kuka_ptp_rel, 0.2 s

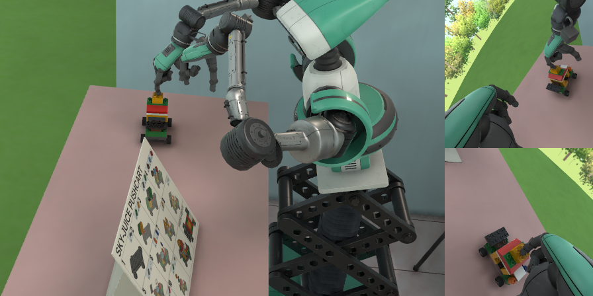R joints 121 60 -97 112 91 -71 23, 519 -178 164, -18 -11 -98, 84 49 -21, 53, tips 15 0 124, 14 93 125, 7 43 74, -10 41 66, -22 40 59. L joints 120 46 -65 122 89 -92 52, 433 62 325, -1 0 -100, -90 43 1, 53, tips 15 0 125, 15 -93 126, 6 -44 74, -10 -40 66, -22 -39 59. Torso joints 143. Base. Camera 349 1708 1251, 0 -82 -57, -100 -6 8

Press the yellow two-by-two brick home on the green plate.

R: PTP_REL {A1 0.86, A2 -0.48, A3 1.02, A4 -0.63, A5 1.04, A6 -1.44, A7 -0.17}
R: GRIP(53.2)
R: SET_index({index_x 1.0, index_y 0.1, index_z -0.6})
L: PTP_REL {A1 0.08, A2 0.17, A3 0.14, A4 0.28, A5 0.13, A6 -0.06, A7 0.14}
L: GRIP(53.6)
